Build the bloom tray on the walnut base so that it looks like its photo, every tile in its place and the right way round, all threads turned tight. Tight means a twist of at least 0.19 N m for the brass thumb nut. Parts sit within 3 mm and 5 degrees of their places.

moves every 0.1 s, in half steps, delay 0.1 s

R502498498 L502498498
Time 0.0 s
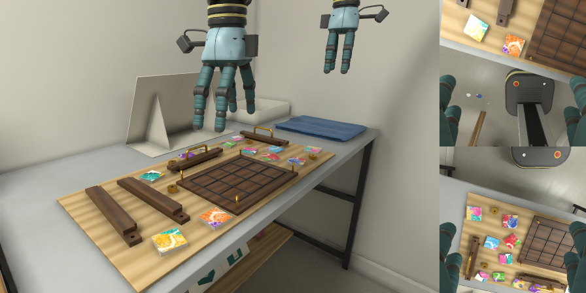C520 R576510423500600500455500411112t519434631i519566631m481566631r481434631e645430447 L504525358500600500545500589112t519566631i519434631m481434631r481566631e522480284

R502494498 L502494498
R502480498e498482500 L502480498e500482502
R502462498e498464500 L502462498e500464502
R502452498e496450500 L502452498e500452502
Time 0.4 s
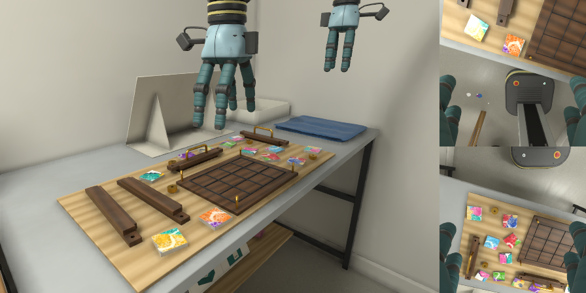C520 R576507423500600500455500411112t519434631i519566631m481566631r481434631e645427447 L504522358500600500545500589112t519566631i519434631m481434631r481566631e522478284

R502456498e494452501 L502454498e500454502
R502470498e494466501 L502470498e500468502
hold
hold
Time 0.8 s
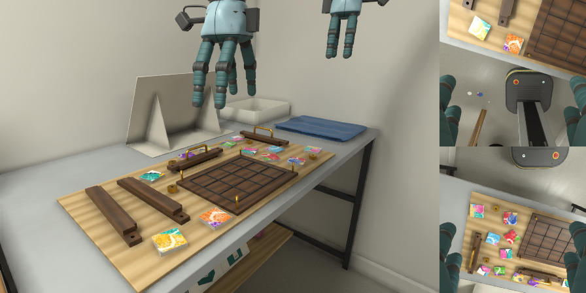C520 R576501423500600500455500411112t519434631i519566631m481566631r481434631e644421447 L504516358500600500545500589112t519566631i519434631m481434631r481566631e522471284

hold
hold
B506502496
B515506489
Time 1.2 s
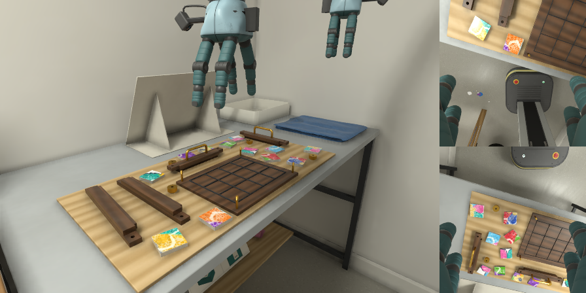C520 R576501423500600500455500411112t519434631i519566631m481566631r481434631e644421447 L504516358500600500545500589112t519566631i519434631m481434631r481566631e521471285

B525510481
B534513475
B542516470
L496500500 B548518466
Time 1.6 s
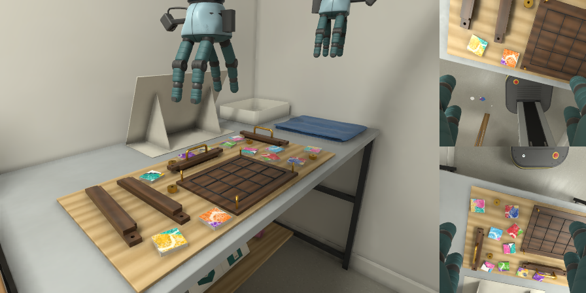C520 R568501428500600500449500414112t519434631i519566631m481566631r481434631e637421448 L491516369500600500551500586112t519566631i519434631m481434631r481566631e503471295

B552519463
B554520461
B554520461
B552519463
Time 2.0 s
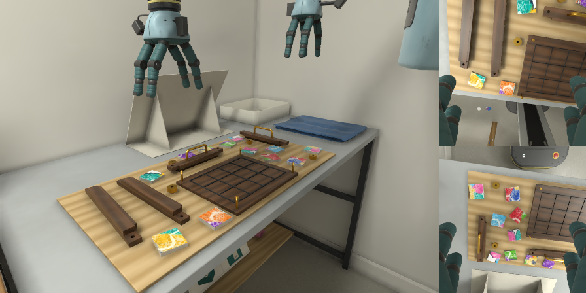C520 R554501438500600500439500421112t519434631i519566631m481566631r481434631e626421449 L471516388500600500561500579112t519566631i519434631m481434631r481566631e475471312

B547517466
B541515470
B534513475
B525510482
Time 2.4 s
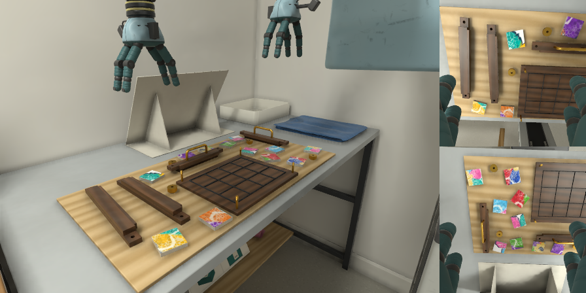C520 R545501446500600500433500426112t519434631i519566631m481566631r481434631e619421451 L458516404500600500567500574112t519566631i519434631m481434631r481566631e459471326

B515506489
hold
hold
R506498499
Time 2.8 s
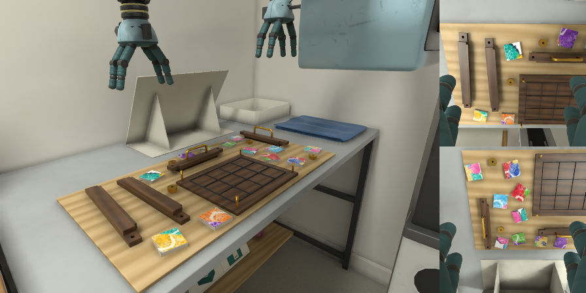C520 R543501449500600500431500428112t519434631i519566631m481566631r481434631e616421452 L455516409500600500569500572112t519566631i519434631m481434631r481566631e450471333

hold
hold
hold
hold
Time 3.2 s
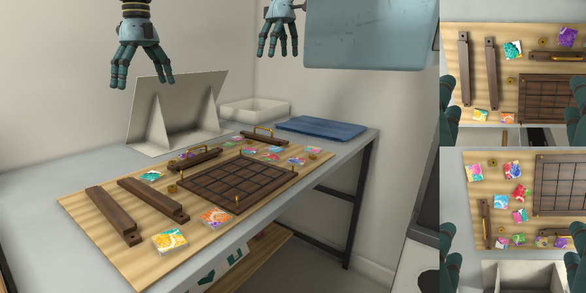C520 R543501450500600500431500428112t519434631i519566631m481566631r481434631e615421453 L455516409500600500569500572112t519566631i519434631m481434631r481566631e451471333

hold
hold
R504498502
R510494517502498502500
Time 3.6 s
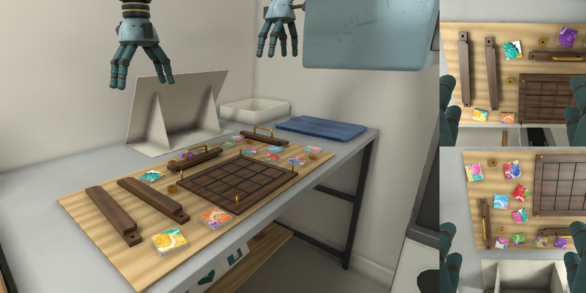C520 R543501449500600500431500428112t519434631i519566631m481566631r481434631e616421453 L455516409500600500569500572112t519566631i519434631m481434631r481566631e451471333

R521488543506494503500e532510498
R540480567509488505500e555518492
R560478588511480507500e576530491
R579480600511474507500e590546490
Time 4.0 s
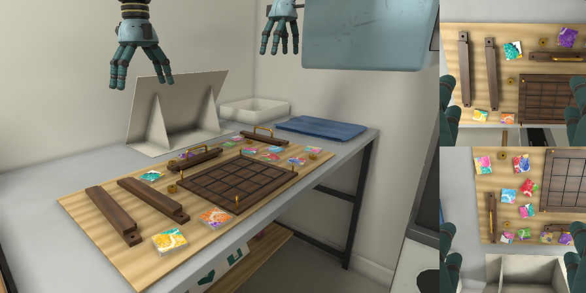C520 R547499458497600503434500425112t519434631i519566631m481566631r481434631e621423452 L455516409500600500569500572112t519566631i519434631m481434631r481566631e451471333

R591492601509466507500e596566491
R594510594507456505500e591586495
R586532577504444502500e578606503
R568552556500430500500e557618515
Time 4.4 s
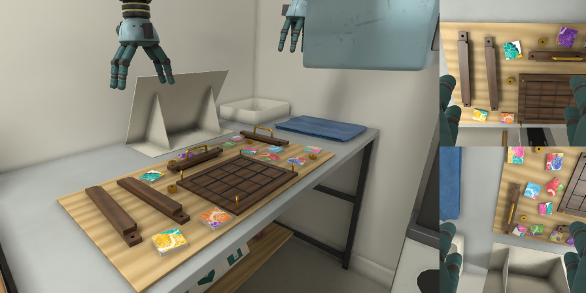C520 R564499477490599505457500410112t519434631i519566631m481566631r481434631e642439451 L455516409500600500569500572112t519566631i519434631m481434631r481566631e451471333

R544568535500418498500e531626526
R514578516500408496500e504622537
R486578498501402494500e480618548
R465570490503398492500e458608549
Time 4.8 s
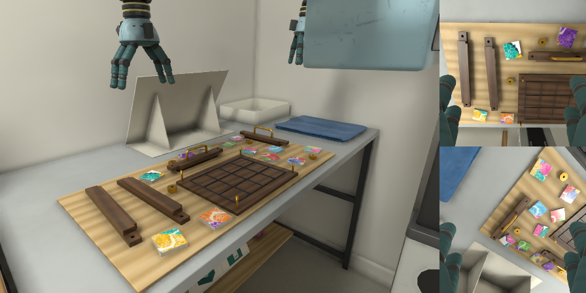C520 R568512482489599498507499400112t519434631i519566631m481566631r481434631e645459456 L455516409500600500569500572112t519566631i519434631m481434631r481566631e451471333

R453556484505402491500e446588550 Le498500502
R452542484509410489500e440566545
R453528484509424489500e445542538
R463518488509440491500e452526529
